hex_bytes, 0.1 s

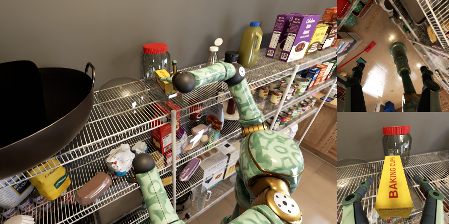R -8 279 653, -32 26 91, 94 0 33, 63, tips 0 -37 97, 0 37 96. L -82 577 317, 0 100 0, 24 0 97, 83, tips 0 50 96, 0 -49 97. Camera 2122, -1 57 82, 100 2 0

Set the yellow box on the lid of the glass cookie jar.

7C97F58218008008003C4800800800800800800800800800800800800000800800800800800800
